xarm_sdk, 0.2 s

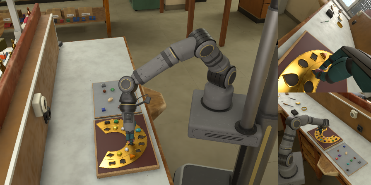R 384 360 41, 0 0 -100, -17 99 0, 2, tips 13 28 105, 13 48 106, 6 37 55. Base. Camera 155 1106 808, 20 -79 -57, -97 -23 -3
arm.set_servo_cartesian([384.0, 360.3, 41.2, -179.8, 0.1, -170.2])
arm.set_gripper_position(19)
arm.move_thumb(12.6, 28.1, 104.9)
arm.move_index(13.2, 48.1, 106.2)
arm.move_middle(5.6, 36.9, 55.3)
base.move(0.0, 0.0, 0.0)

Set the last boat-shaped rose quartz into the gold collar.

arm.set_servo_cartesian([384.8, 361.3, 38.5, -180.2, 0.3, -171.2])
arm.set_gripper_position(6)
arm.move_thumb(13.5, 36.2, 102.2)
arm.move_index(14.8, 40.0, 103.2)
arm.move_middle(5.6, 36.9, 55.1)
base.move(0.1, -0.1, 0.0)
